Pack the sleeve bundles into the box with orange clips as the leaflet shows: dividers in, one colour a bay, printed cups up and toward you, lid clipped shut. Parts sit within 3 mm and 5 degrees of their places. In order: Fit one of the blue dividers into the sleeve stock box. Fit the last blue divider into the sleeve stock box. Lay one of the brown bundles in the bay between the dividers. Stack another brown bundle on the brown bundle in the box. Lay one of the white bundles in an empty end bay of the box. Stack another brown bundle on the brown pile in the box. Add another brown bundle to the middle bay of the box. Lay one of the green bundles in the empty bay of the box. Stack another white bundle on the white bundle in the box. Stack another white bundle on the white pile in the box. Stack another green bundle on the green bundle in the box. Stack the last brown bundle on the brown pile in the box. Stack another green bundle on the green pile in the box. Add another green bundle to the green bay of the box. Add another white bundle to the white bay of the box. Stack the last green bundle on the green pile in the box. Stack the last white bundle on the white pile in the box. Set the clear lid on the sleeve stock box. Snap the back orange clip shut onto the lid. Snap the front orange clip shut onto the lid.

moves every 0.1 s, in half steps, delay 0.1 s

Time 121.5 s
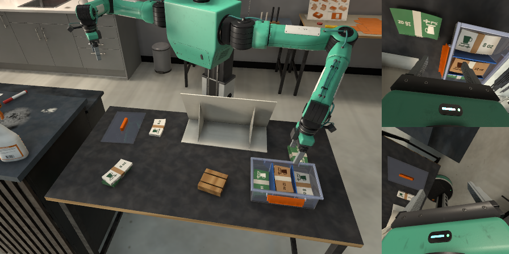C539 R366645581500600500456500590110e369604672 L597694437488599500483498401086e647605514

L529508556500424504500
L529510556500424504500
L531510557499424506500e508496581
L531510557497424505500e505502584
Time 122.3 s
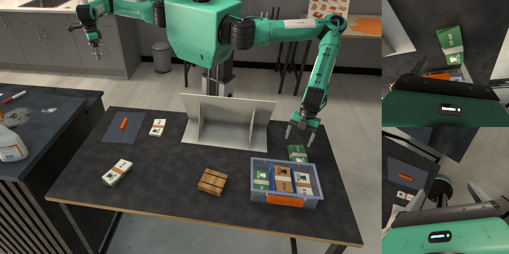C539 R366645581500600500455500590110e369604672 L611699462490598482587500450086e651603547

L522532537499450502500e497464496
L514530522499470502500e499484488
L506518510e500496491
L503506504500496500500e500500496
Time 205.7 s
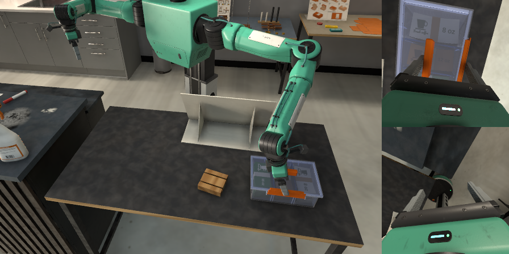C539 R339645584500600500456500590110e342604675 L580699407538593500483507402101e600606479

hold
hold
L501500503500500500510
hold
hold
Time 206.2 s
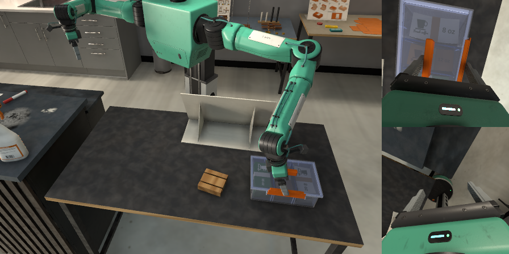C539 R339645584500600500456500590110e342604675 L580699407538593500483507402101e600606479

hold
L502494501
L502472501
L501448507496502505500
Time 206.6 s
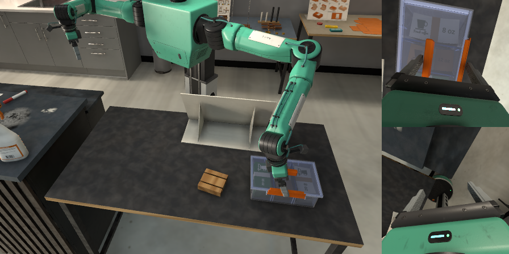C539 R339645584500600500456500590110e342604675 L580698406538592500483507402110e600606479

L505432527484512519500e556480573
L510430549473522534500e581474624
L514454569464526549500e588476665
L513480577457526559500e574486681
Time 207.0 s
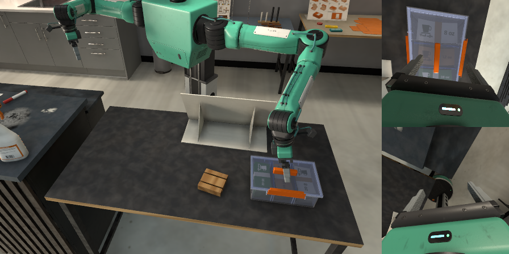C539 R339645584500600500456500590110e342604675 L581685413521596483472489405110e611601495

L512496578454524565500e555508687
Re499498497 L510504578456520565500e537544685
L512510574461512564500e516592678
L512518568466508559500e494622659
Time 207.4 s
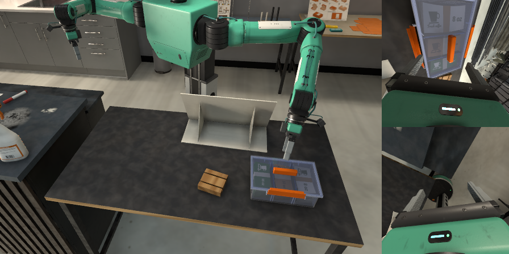C539 R338644584500600500456500590110e342605675 L584685429474584453472447420110e623603534

L510528549475504544500e484604605
L504528529486502524500e485564550
L501518512495502511500e493526519
Le498506504
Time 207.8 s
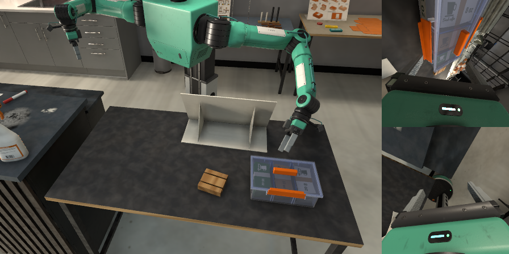C539 R339645584500600500456500590110e342604675 L586690439452566442487429430110e621624557

hold
hold
L504522502500498500500e503492488
L504546497e503500479
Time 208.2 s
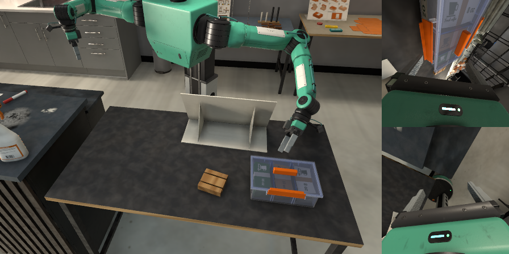C539 R338645584500600500456500590110e342604675 L586690439451565442487429430110e620624558

L502552486
L501542474
L498528472
L496514476
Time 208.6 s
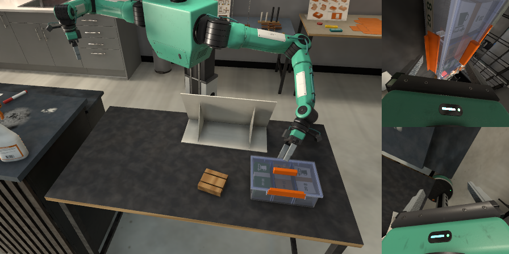C539 R339645584500600500456500590110e342604675 L586701435451565442488429430110e620628552

L496498485
L500486496
L502480505
L503478508
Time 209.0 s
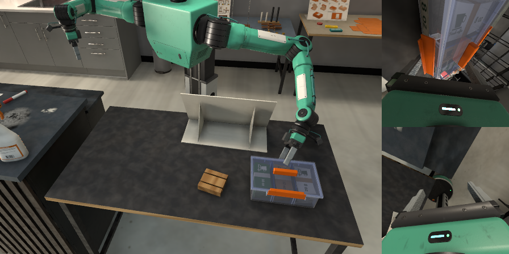C539 R339645584500600500456500590110e342604675 L586701432452565442488429430110e621629549

L503478508500498500500
L501478507
L502478505
L501478503500500500500
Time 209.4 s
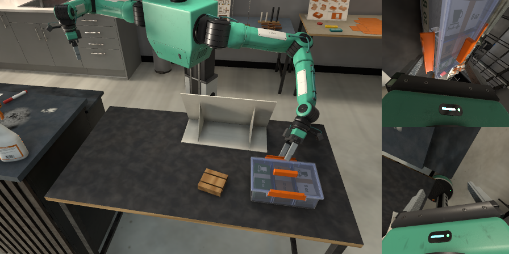C539 R339645584500600500456500590110e342604675 L586696433452566442488429430110e621625551

L501482498504500500500
L501486494510500498500
L501490489517500497500
L499494488521500497500
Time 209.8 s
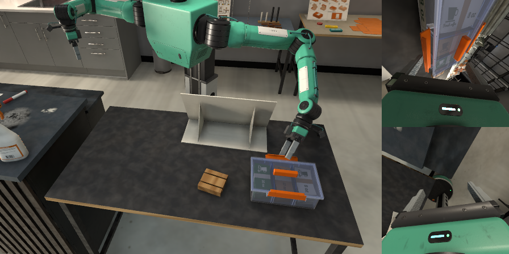C539 R339645584500600500456500590110e342604675 L586693432453569445488433426110e622620549

L497498488521500497500
L497498488518500495500
L500498496511500496500
L502498501
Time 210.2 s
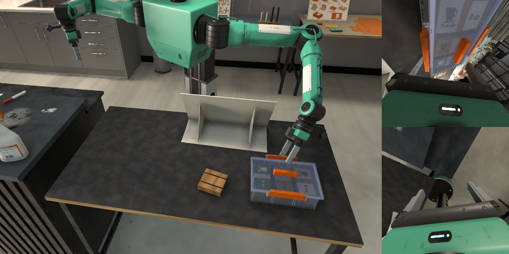C539 R339645584500600500456500590110e342604675 L585693429455578456486445418110e623611538

hold
L501498503
L499500502502500501500
L499500497507502499500
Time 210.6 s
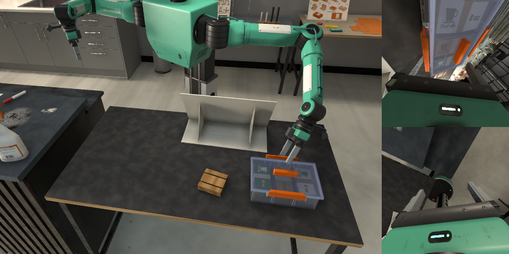C539 R339645584500600500456500590110e342604675 L585692429455578456486446417110e623610537

L501500494512502497500e497480468
L500502491517502497500
L500504491520500496500
L500506491521500497500
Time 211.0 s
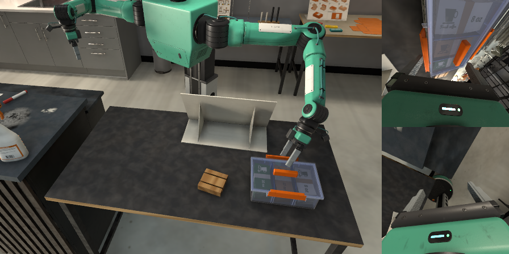C539 R339645584500600500456500590110e342603675 L585693428456583465484455412110e623607530

L499506493522500495500
L499506493522500495500
L501506494522500495500
L501508498525500494500
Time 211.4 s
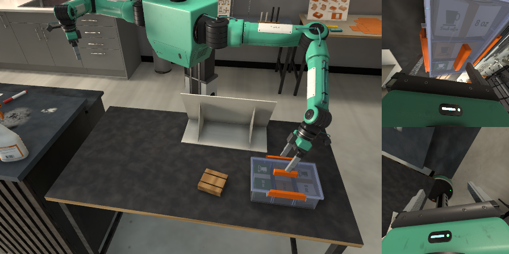C539 R339645584500600500456500590110e342603675 L585695426458588478483469406110e621604520

L501512503527500495500
L502512505524500496500
L502508505520500496500
L500502504512500497500
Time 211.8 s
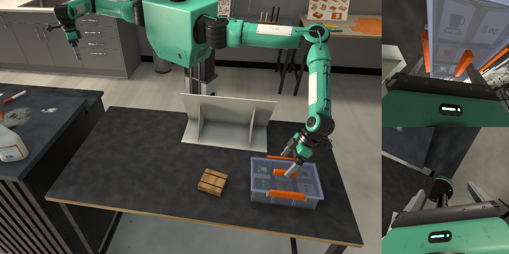C539 R339645584500600500456500590110e342603675 L585698426461592497483489402110e618602509

hold
hold
L497500501
L496502498
